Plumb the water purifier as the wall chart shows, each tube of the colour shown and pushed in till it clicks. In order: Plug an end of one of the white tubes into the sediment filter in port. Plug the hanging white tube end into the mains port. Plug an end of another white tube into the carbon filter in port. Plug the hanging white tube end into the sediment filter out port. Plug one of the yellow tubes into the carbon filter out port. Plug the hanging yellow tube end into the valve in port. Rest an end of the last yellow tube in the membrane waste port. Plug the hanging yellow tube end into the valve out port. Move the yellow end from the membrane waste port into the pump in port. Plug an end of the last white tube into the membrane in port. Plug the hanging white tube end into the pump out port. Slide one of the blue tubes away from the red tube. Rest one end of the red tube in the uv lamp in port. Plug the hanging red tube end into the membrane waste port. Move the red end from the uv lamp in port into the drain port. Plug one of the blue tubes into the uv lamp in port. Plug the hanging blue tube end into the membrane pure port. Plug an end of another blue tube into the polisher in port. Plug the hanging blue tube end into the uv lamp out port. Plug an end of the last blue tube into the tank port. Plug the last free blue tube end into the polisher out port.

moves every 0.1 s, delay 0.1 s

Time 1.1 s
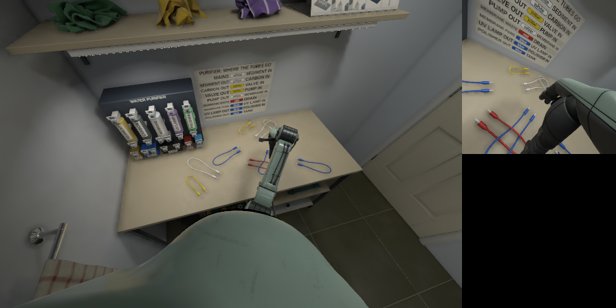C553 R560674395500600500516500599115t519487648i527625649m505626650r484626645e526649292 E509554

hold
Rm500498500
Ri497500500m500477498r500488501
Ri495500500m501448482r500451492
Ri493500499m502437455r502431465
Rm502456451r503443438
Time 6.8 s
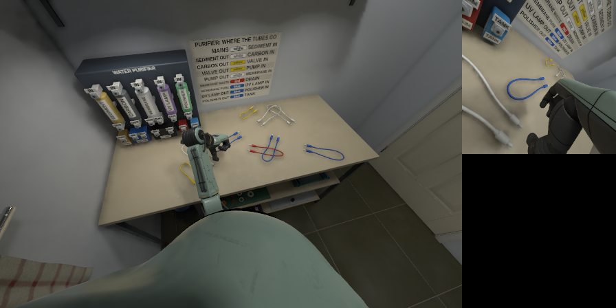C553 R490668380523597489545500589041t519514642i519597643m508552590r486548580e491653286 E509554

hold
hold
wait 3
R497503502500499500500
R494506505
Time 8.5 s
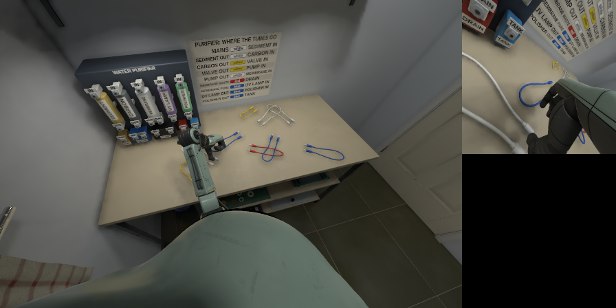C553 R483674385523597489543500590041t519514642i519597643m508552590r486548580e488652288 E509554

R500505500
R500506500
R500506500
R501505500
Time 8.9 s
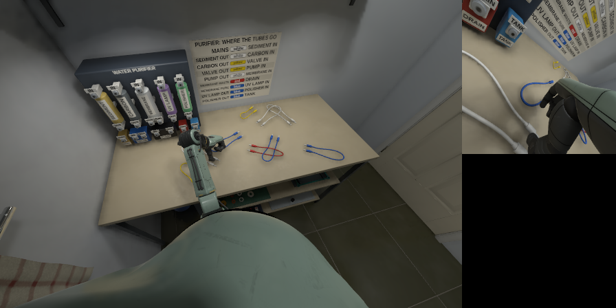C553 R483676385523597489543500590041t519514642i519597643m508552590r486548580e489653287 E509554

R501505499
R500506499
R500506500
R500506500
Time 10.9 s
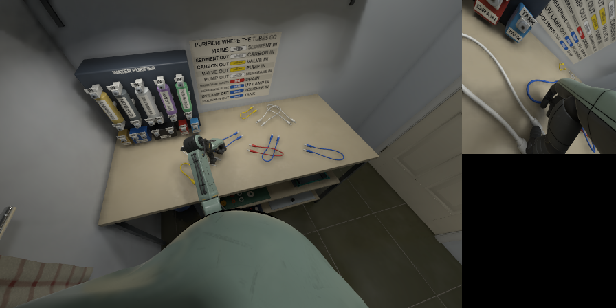C553 R485682385525596491534501594027t522524629i522588630m508552590r486548580e491655284 E509554

Rt501502500i501495500
Rt501503500i501495500
Rt501505500i501495500
Ri500495500
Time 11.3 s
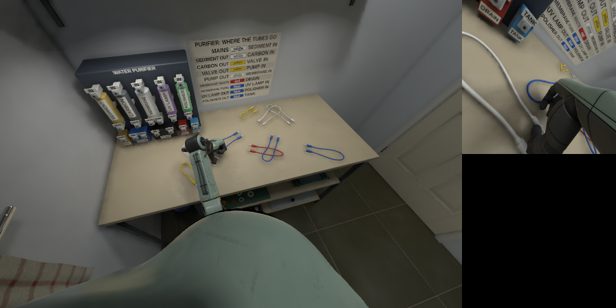C553 R485682385524597491532501595021t522527629i523581630m508552590r486548580e491655284 E509554

Rt501504500i500495500
R500503500t500503500i500495500
R500504500t501503500i501495500
R500504499t500504500i500495500
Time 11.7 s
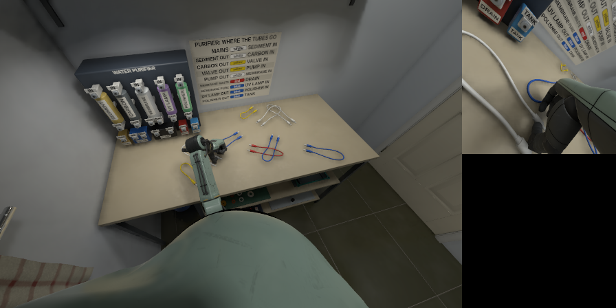C553 R485682385524597491532501595014t522531629i523576630m508552589r486548580e492655283 E509554

Rt500504500i500496501
R500504499t500504500i500496501
Rt500504500i500496501
Rt500504500i500495500
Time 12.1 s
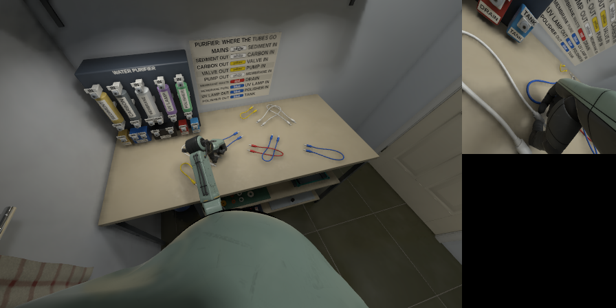C553 R485682385525597492532500595008t522536629i524573630m508552589r486548580e492655283 E509554

Rt500503500i501495500
Rt500503500i500495500
Rt500499500i500500501
Rt501504498i501496498m500500499r500500499
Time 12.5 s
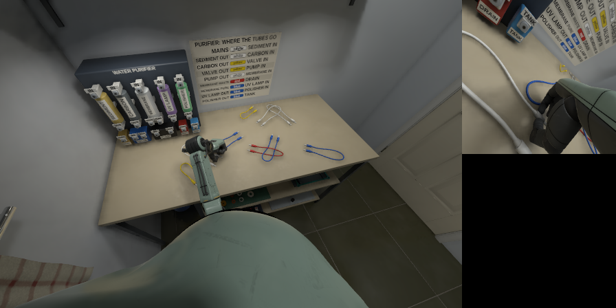C553 R485682385525597492532499595002t522539629i524569630m508552589r486548580e492655283 E509554

Rt501509496i502491496m500500496r500500496
Rt502514494i503487494
Rm500500496r500500496
Rm500500496r500500497
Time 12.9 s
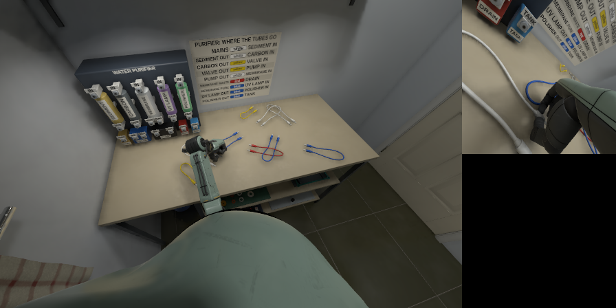C553 R486683385525597492532499595000t522542628i525569630m508552586r486548576e492655283 E509554

Ri501487493m500500496r500500497
R498504499m500500496r500501497
R498500499m500500496r500501497
R499493499
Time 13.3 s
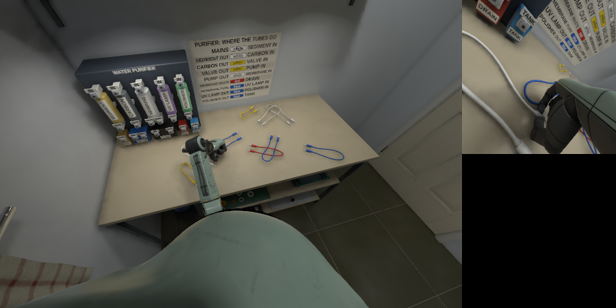C553 R486682385525597492532499595000t522542628i526569630m508553581r486549572e492655283 E509554

R499479499499497499500t502512494m500500497r500501497
R499465500501495497500t501510495i500488494m500501497
R499453500502492494500t501506497i500492497r500501498
R499446499502488492500t501505498i501493497m500501498r500501498
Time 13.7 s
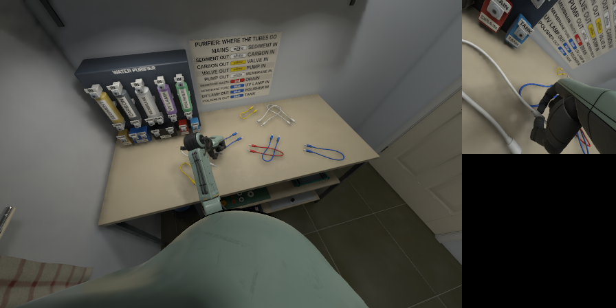C553 R485674385527596494528498596000t522542628i525568630m508553577r486550569e491654284 E509554

R499442499503487491500t501507497i501493496m500501499r500501499
R499441499503487490500t501508496i501491495
R499441499503486490500t502510495i502490495
R500441499503486491500t502511495i502489494
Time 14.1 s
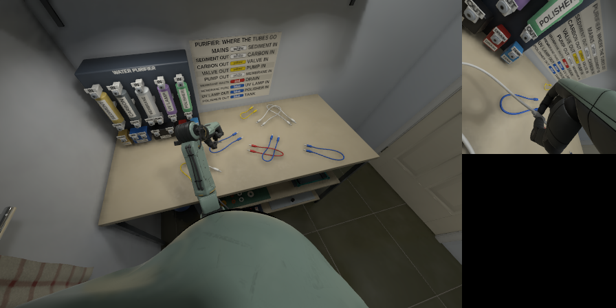C553 R486645385542591506506491599000t522541628i524568631m508554575r486551567e487650291 E509554

R500440499503487492500t502512494i503488493
R499441499503487492500t502513494
R495442497503485491500
R490445495503484491500i500488493
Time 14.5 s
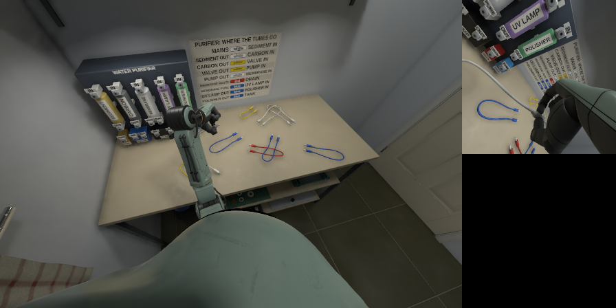C553 R485618385550584521483486598000t522542628i528567631m508554575r486551567e482643302 E509554

R480455490502483492500
R468468484501481492500
R457486479500481493500
R450502477498481495500
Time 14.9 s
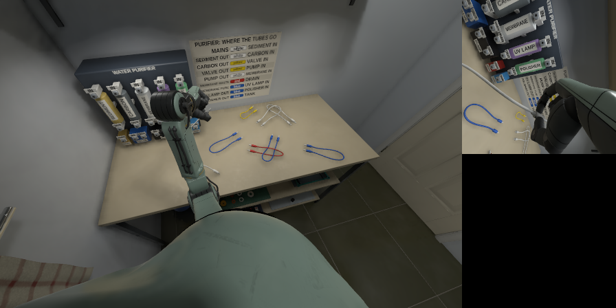C553 R474600380552576538455487588000t521542628i528567631m508554575r486551567e473638305 E509554

R449515476496482496500
R452523477495482498500
R455529477494482499500
R457534478493481500500
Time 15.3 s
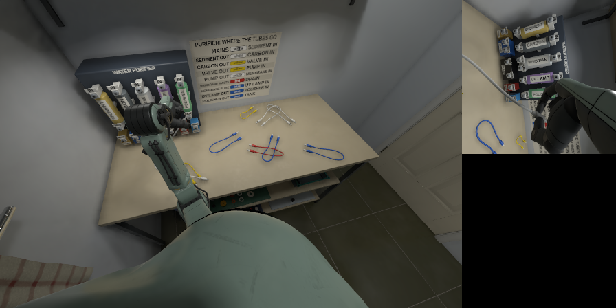C553 R455606371546575547434494575000t521542628i528567631m508554575r486551567e469641298 E509554

R460538481492481500500
R462542484490480500500t504512494i499487492
R464546489489479501500
R468549495489479502500
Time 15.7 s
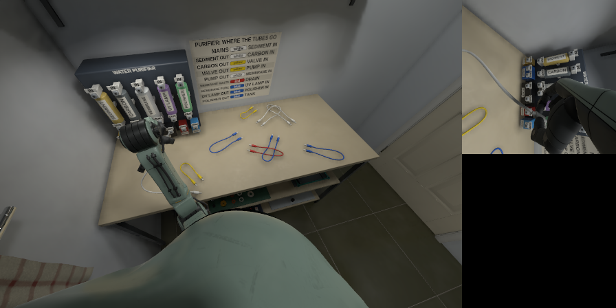C553 R436622363533580550415502552000t522542628i527567631m508554575r486551567e471647289 E509554

R472551503489479503500i502488493
R475553510489479503500
R479554516489479503500
R482554519489480503500
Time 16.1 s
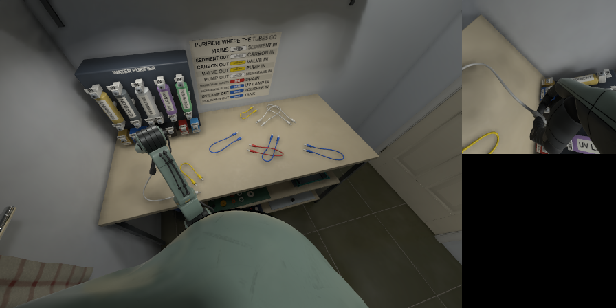C553 R422644363517588545403507522000t523542628i526567631m508554575r486551567e476650286 E509554

R484549519490482504500
R486544518491483504500
R487540518492484503500
R488537518493486503500
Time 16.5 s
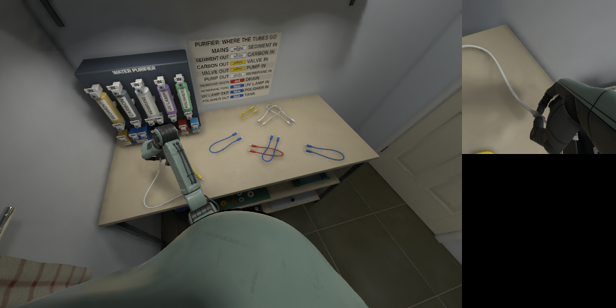C553 R413665370502594534400505492000t523542628i526568631m508554575r486551567e479648292 E509554

R488533517494489503500
R488525515496494502500
R489516512498497502500
R492509508
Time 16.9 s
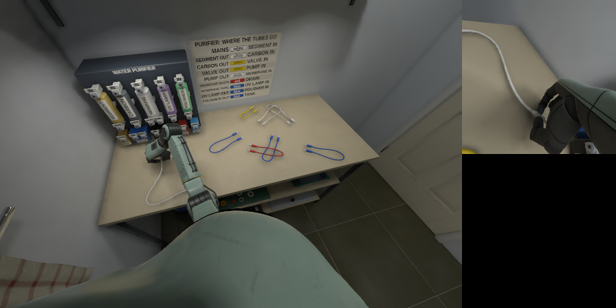C553 R407679377494597525403501475000t523542628i526568631m508554575r486551567e476642301 E509554

R496505506
R498502503t502511495i500489494
Rt502507497i499493496
Rt502506498i500494497
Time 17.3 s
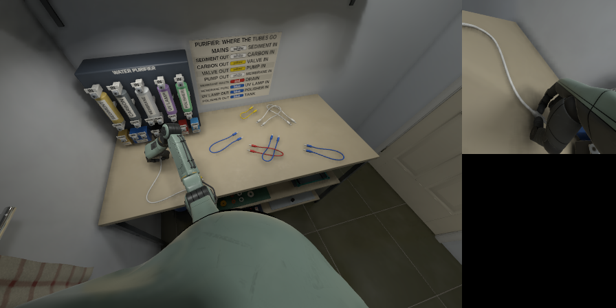C553 R404682380493597524404499474000t523542628i525568631m508554575r486551567e475640304 E509554

Ri501495497
hold
Rt501504498i501496498
Rt500501500i500499500
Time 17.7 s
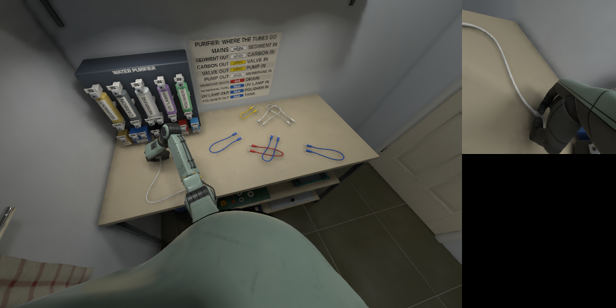C553 R404682380493597524403499474001t524541629i524568631m508554575r486551567e475640303 E509554

Rt500499500i500500501
Ri500501500
Rt500499499
Ri500501499
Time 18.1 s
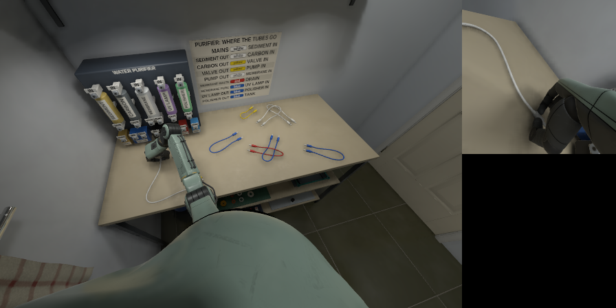C553 R404682380493597524403499474003t524539629i524569632m508554575r486551567e475640303 E509554

Rt500497500i499503499
Rt500493500i499508499m500499505r500499504
Rt499495500m500498508r500499506
Rt499498500m500498509r500499506
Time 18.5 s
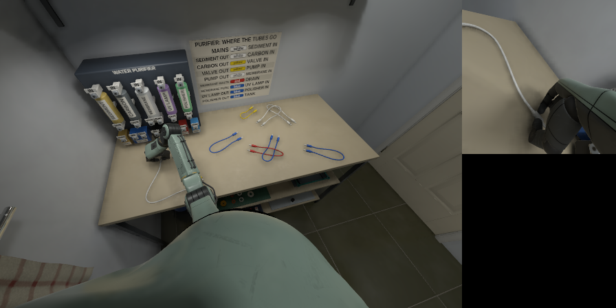C553 R404682380493597524403499474008t524536629i524573630m508554576r486551568e475640303 E509554

Rt499501500m500499508r500499506
R500500500m500500506r500499506
Rr500499505
hold
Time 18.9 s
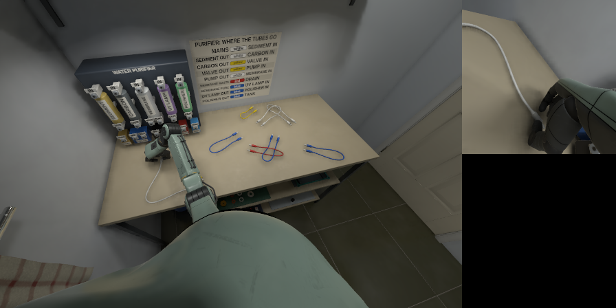C553 R404682380493597524403499474011t523534629i523578630m508552587r487549577e475640303 E509554

R500499500
R500493500m500500501
R500486500500501500500
R500478500500503500500
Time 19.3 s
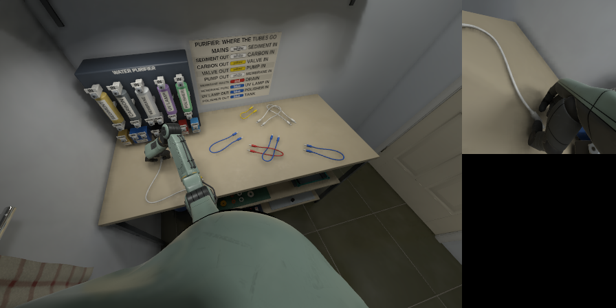C553 R404681380493597524403499474011t523534629i523578630m508552589r487549580e475640304 E509554

R499475500499507501500
R498481501498515504500
R498491500497522506500
R498496500497527508500
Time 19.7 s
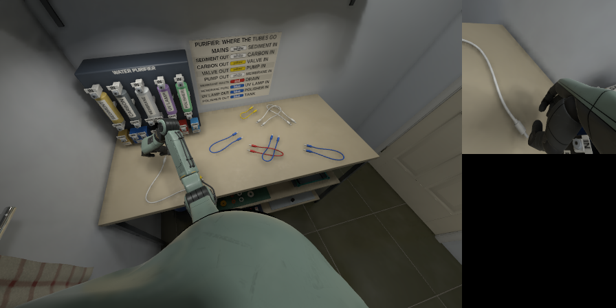C553 R404671380493597524401496487011t522534629i523578630m508552589r487549580e475641303 E509554

R498498500497529508500
R499500500497529508500
R499500500497529509500
R499500500497529509500
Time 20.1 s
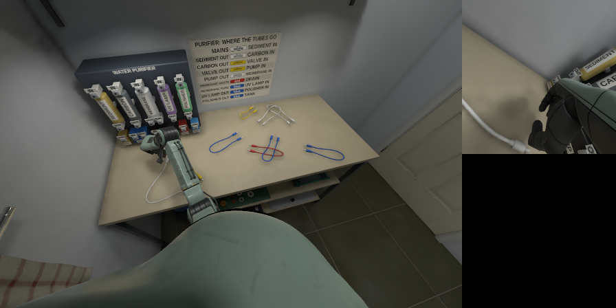C553 R403670380491597522406485530011t522535629i523578630m508552589r487549580e478647293 E509554

R499500499497529508500
R500500499497529508500
R500500499498529509500
R501501498498528509500
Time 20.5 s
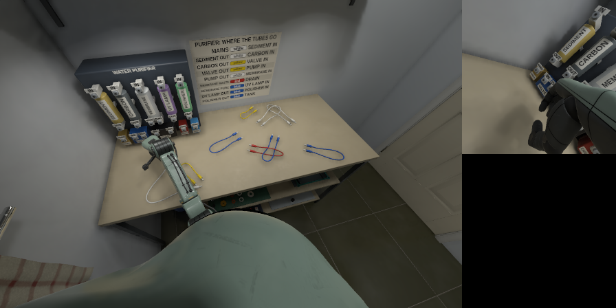C553 R403670380488597521431477568011t523535629i523578630m508552589r487549580e479652284 E509554

R501501498498528509500
R502501498498528509500
R502501497498527509500
R502501497498528509500
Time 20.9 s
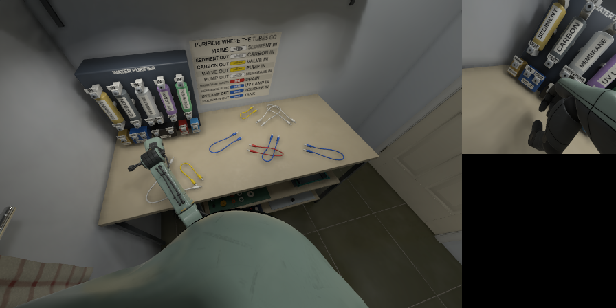C553 R403670380484596524470472591011t522535629i523578630m508552589r487549580e478654278 E509554

R502502496498529509500
R502502496498529509500
R502502496498529509500
R503503495498529509500
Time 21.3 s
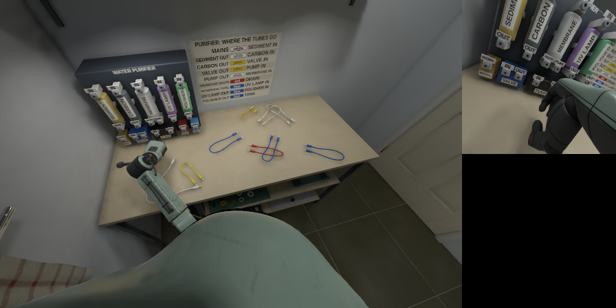C553 R404670378481593530521474594011t522535629i523578630m508552589r487549580e472653276 E509554

R503503494498529509500
R502502494498529509500
R502502493498529510500
R503503493498529510500
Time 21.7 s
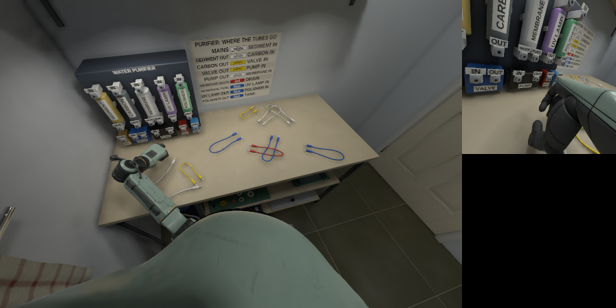C553 R405671376481591536558481579011t522535629i523578630m508552589r487549580e466650277 E509554

R503503493498529509500
R502502493498528508500
R502502493498526508500
R502501495499520507500
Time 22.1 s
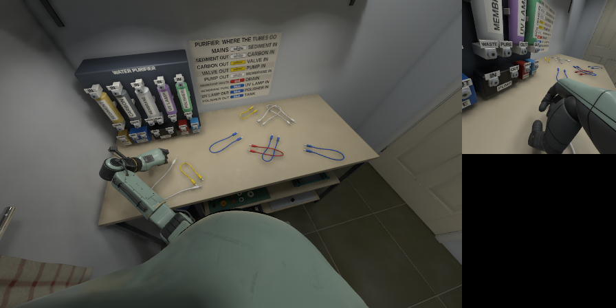C553 R407672373484589543588493547011t522535629i523578630m508552589r487549580e457645281 E509554

R501501496499514504500
R501500498499507502500
hold
hold
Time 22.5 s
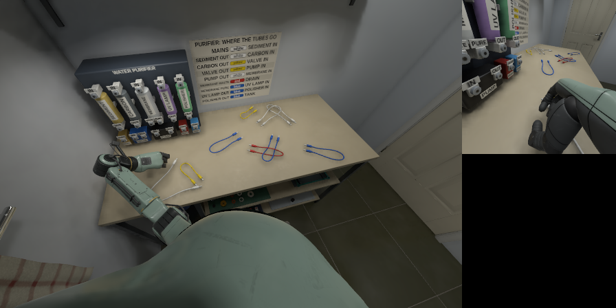C553 R407672372487588545597500526011t522535629i523578630m508552589r487549580e453641284 E509554

R500500500
hold
hold
hold
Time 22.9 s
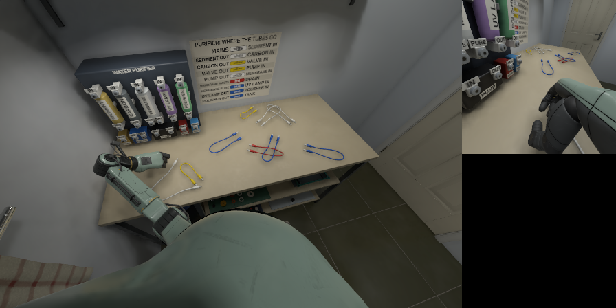C553 R407672372487588545597501526011t522535629i523578630m508552589r487549580e453641284 E509554

hold
hold
hold
hold
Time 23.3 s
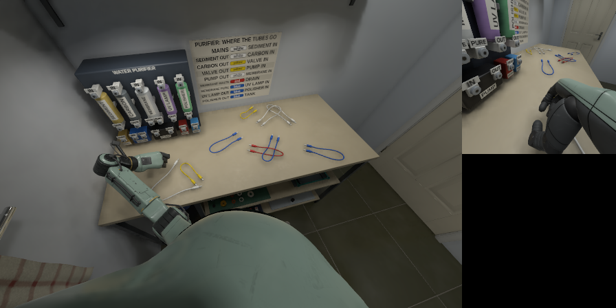C553 R407672372487588545597501526011t522535629i523578630m508552589r487549580e453641284 E509554

hold
hold
hold
hold
hold
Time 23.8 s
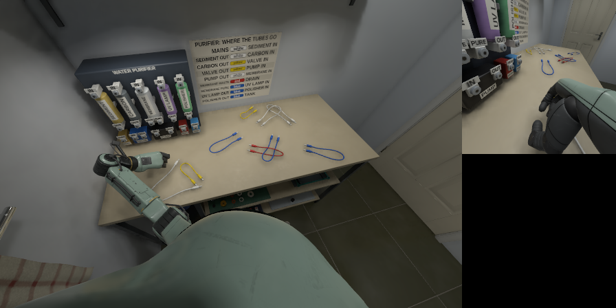C553 R407672372487588545597501526011t522535629i523578630m508552589r487549580e453641284 E509554

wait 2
R500499499
R501497495501499500500
R503494490503498501500
R505489483504496501500
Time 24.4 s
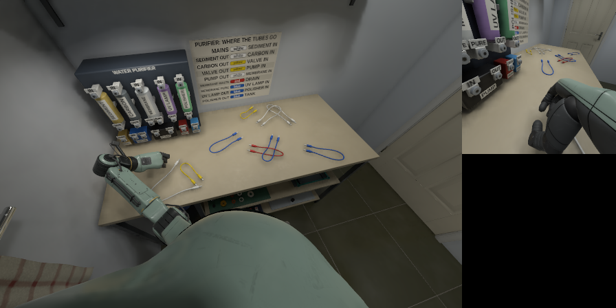C553 R408672370487588546596500527011t522535629i523578630m508552589r487549580e455643281 E509554

R506486479505495502500
R506488481505496502500
R504492487503498501500
R502496494501499500500
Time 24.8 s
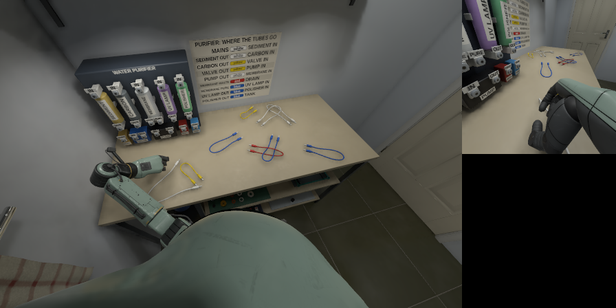C553 R409667363482584550594501533011t522535629i523578630m508552589r487549580e460648276 E509554

hold
hold
hold
hold
hold
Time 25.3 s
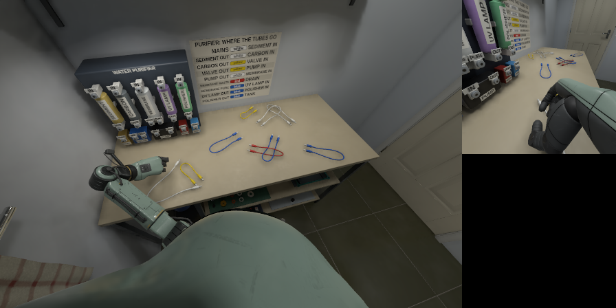C553 R410666362481584551594501534011t522535629i523578630m508552589r487549580e461649274 E509554

hold
hold
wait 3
R508501504500502500500
R519503508500504500500
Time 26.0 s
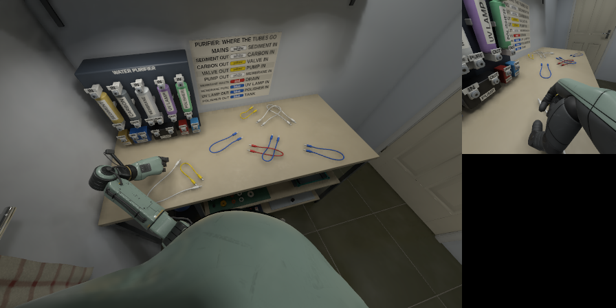C553 R410666362481584551594501534011t522535629i523578630m508552589r487549580e461649274 E509554

R534505513499507499500
R547505517499511499500
R554506519499513499500
R556507518498513498500
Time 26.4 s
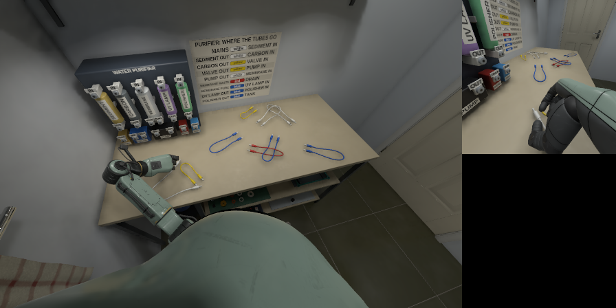C553 R424667367487585552597500523011t522535629i523578630m508552589r487549580e466650276 E509554

R557506518498512498500
R557506517499512499500
R558506515499513499500
R558505515499513498500
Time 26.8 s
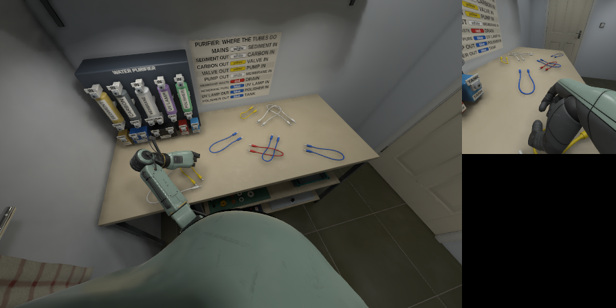C553 R450670375498586551600499505011t522535629i523578630m508552589r487549580e474652280 E509554

R558505514499513498500
R558504511499512499500
R559503509499512499500
R559503507499513499500
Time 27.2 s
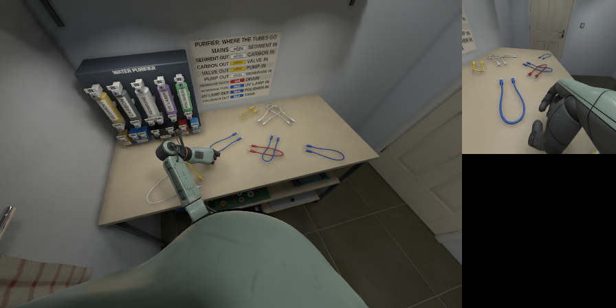C553 R480673381510587548599498483011t522535629i523578630m508552589r487549580e484653284 E509554

R559503505499513499500
R560502503499512499500
R560501500499512499500
R560501497500513499500
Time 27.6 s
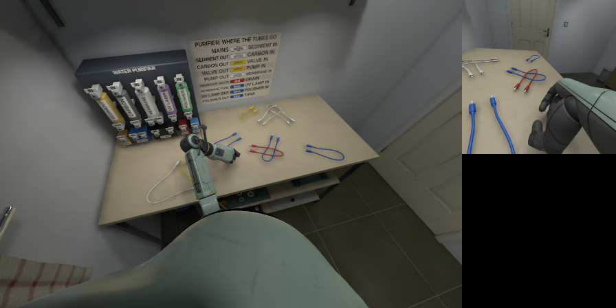C553 R507674382519588543594497465011t522535629i523578630m508552589r487549580e492653287 E509554

R559501495500513499500
R559500492499512499500
R559499489499512499500
R558499486500513500500
